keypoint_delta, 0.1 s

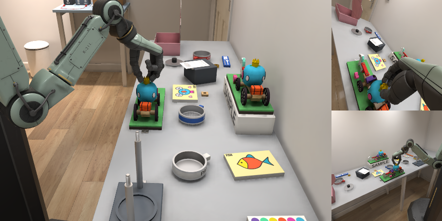R -65 405 957, 0 100 0, 86 0 51, 18, tips 20 37 149, 31 74 150, 8 73 150, -13 49 78. Base. Camera 558, 0 49 87, 100 0 0

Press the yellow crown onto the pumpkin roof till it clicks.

R500499500504500502496501498t500502499i499499499m500499500r500500500 B500500500
